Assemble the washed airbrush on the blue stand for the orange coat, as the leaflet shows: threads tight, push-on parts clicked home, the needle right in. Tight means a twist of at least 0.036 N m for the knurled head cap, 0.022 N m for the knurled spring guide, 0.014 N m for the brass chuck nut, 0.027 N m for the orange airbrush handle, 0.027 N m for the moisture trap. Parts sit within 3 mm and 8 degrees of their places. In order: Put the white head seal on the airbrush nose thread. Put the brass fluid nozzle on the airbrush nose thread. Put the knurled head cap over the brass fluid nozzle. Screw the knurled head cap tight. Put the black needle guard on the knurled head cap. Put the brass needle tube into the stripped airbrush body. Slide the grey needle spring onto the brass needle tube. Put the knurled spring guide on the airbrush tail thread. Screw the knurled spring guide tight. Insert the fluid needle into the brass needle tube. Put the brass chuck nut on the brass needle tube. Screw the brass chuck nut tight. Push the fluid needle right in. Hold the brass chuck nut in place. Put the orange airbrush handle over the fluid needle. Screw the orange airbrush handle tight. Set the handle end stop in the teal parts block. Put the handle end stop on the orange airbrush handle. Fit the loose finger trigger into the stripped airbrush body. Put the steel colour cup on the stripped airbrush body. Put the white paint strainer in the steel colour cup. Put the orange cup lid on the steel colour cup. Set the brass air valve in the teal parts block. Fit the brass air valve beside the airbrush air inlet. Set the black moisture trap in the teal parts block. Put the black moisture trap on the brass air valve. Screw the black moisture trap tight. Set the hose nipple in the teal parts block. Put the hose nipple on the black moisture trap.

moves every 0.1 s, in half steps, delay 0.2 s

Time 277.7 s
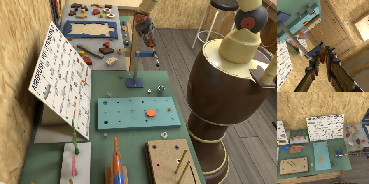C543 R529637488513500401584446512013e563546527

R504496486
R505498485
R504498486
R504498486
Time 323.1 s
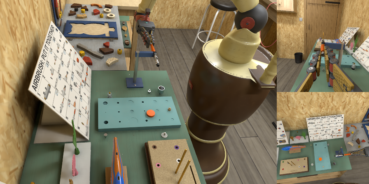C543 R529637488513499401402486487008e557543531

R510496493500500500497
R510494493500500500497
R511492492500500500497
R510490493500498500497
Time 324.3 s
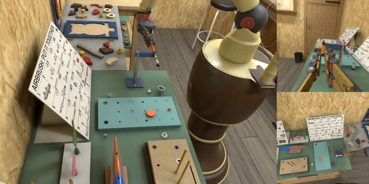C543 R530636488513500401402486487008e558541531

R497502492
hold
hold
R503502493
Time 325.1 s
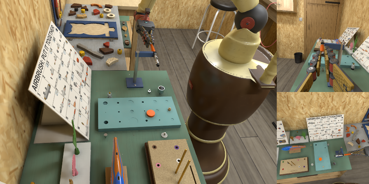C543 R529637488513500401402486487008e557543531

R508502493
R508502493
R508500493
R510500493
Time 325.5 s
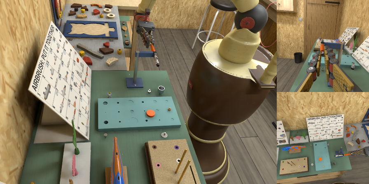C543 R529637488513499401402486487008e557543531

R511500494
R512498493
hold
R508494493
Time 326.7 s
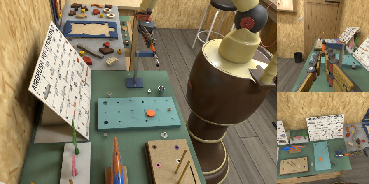C543 R530637488512500401402486488008e558541531

R502492492
R500492491
hold
R499494493
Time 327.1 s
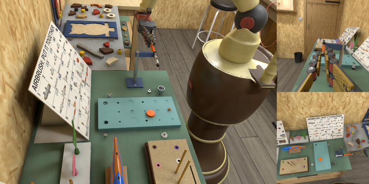C543 R530636488513500401402486487008e558541531

R497496492
R497496492
R497496492
R497498492
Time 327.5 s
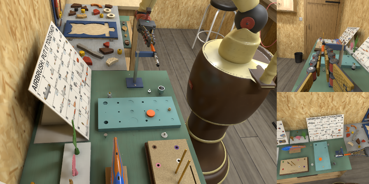C543 R530636488513500401402486487008e558541531

R497498492
R497500492
R499500493
R502502492
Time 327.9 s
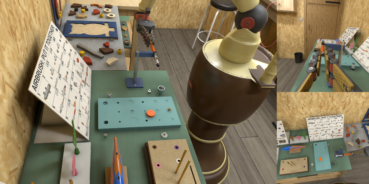C543 R529636488513500401402486487008e558542530

R502502492
hold
R503502493
R503504493
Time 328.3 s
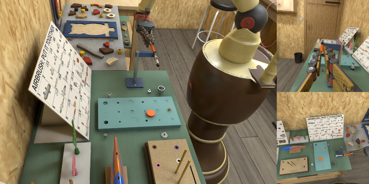C543 R529636488513500401402486487008e557542530

hold
R506502492
R508502493
hold
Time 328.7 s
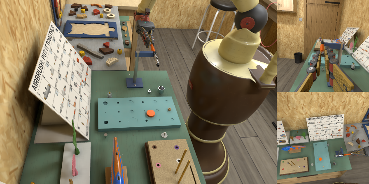C543 R529637488513499401402486487008e557543531

hold
R510500493
hold
R510498493
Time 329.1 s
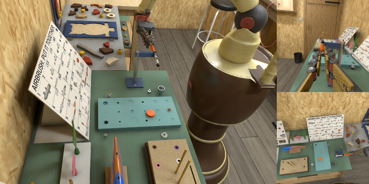C543 R529638488513499401402486487008e557543531

R510496493
R511494492
hold
R508492493
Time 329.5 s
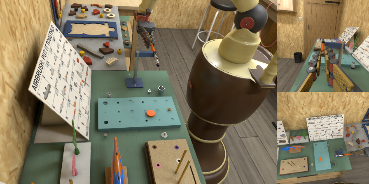C543 R529638488513500401402486488008e558543531

R508492493
R506490492
R503490493
R500492491
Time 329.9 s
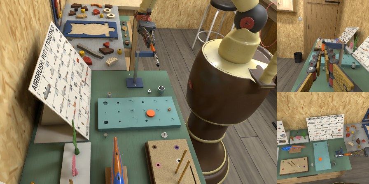C543 R530637488512500401402486488008e558542531

R500496491
R497498492
R497498492499500497500
R497500492500500496500
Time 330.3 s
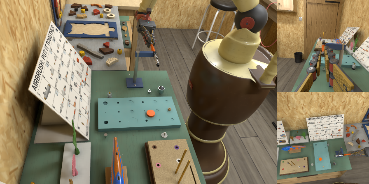C543 R530636488513500401402486487008e558541531

R497500492500500500500
R500498491499500506500
R502498492
R503500493
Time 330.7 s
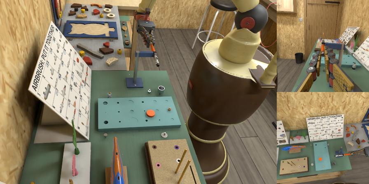C543 R529637488513500401402487487008e557542531

R505498494501502494500
hold
R506498492501500498500
R508498493500500504500
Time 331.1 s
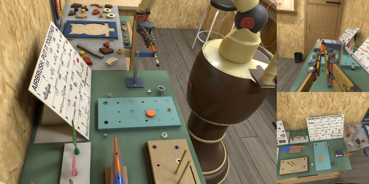C543 R529637488513499401402486487008e557542531

R508498493499500506500
hold
R508496493502500496500
R508496493502500492500
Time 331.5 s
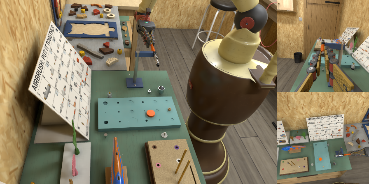C543 R529637488513500401402485488008e558542531

hold
R508494493498498504500
R505494494498498508500
R503496493
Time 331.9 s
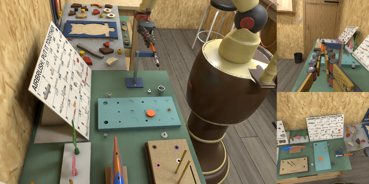C543 R530637488512500401401488488008e558542531

R502496492501498498500
R500496491502500492500
hold
R497498492499500502500
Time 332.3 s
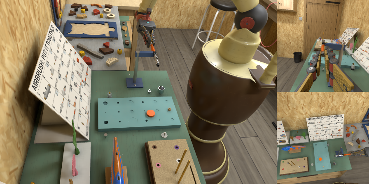C543 R530637488513500401402485487008e558542531

R497500492499500506500
R500500491497500505500
R502500492500500500500
R503500493501500494500
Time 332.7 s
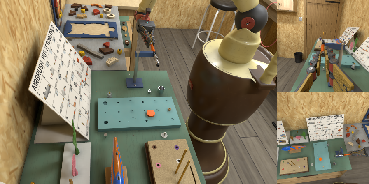C543 R529637488513500401402486487008e558542531

R505500494
R508500493
R508498493500500504500
R510498493499500506500
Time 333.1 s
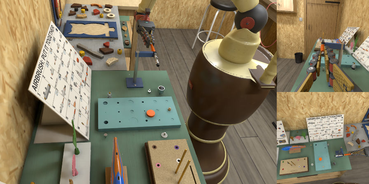C543 R529637488513500401402487487008e557542531

R510496493501500503500
R511494492500500496500
R510492493502500492500
R508494493500498496500
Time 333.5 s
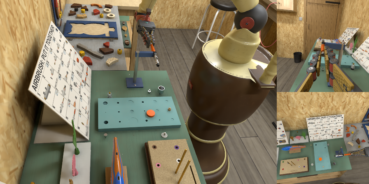C543 R530637488513500401402485488008e558542531

R503492493500498504500
R500494491498498508500
R500494491498500504500
R497498492499500497500
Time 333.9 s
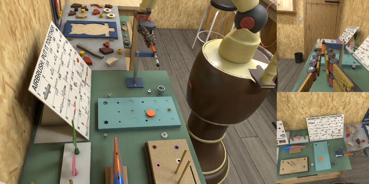C543 R530637488513500401402487487008e558541531

R495498491499500493500
R495498491500500496500
R497500492499500502500
R499500493499502506500
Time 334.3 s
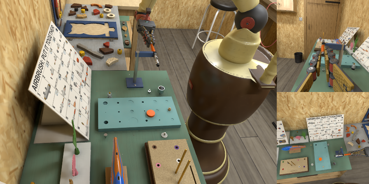C543 R529636488513500401402487487008e558542531

R502502492
R503502493501502498500
R503502493503500495500
R506502492503500495500
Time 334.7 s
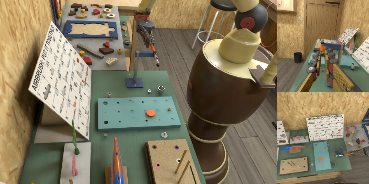C543 R529637488513499401402485487008e557542531

R508502493500500500500
R510500493499500506500
R510498493
R510498493502500501500
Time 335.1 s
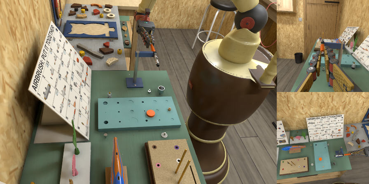C543 R529637488513500401402487487008e557543531

R512496493501500494500
R512494493
R508492493
R506492492500498504500
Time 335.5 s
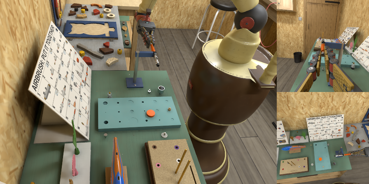C543 R530637488512500401402486488008e558542531

R506492492499498506500
R503492493
R502494492500500496500
R500494491501500494500
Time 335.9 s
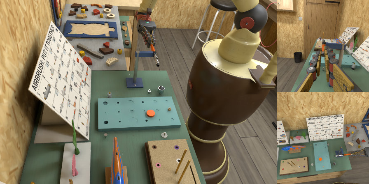C543 R530637488512500401402485488008e558541531

R500492491
R499494493498498504500
R497496492497500507500
R497496492498500504500
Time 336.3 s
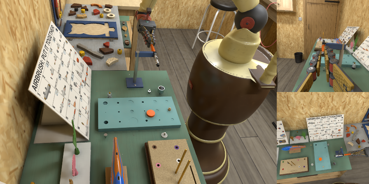C543 R530636488513501401402488487008e558541531

R497496492499500497500
R499498493501500494500
R500500491
R500500491500502500500
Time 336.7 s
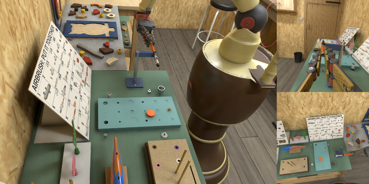C543 R529636488513500401402486487008e558542530

R499500493499502506500
hold
R502502492500500500500
R502502492502500496500
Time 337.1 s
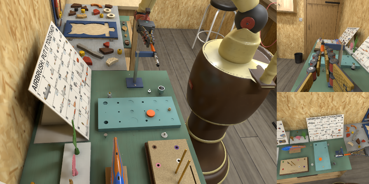C543 R529636488513499401402486487008e557542531

hold
hold
hold
R504498491
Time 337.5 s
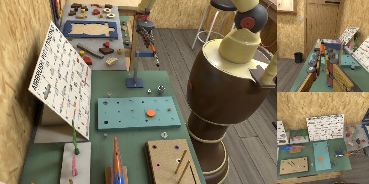C543 R529637488513500401402486487008e557542531

R505498489
R504498486
R505498485
R506498483
R505498480
R504498497
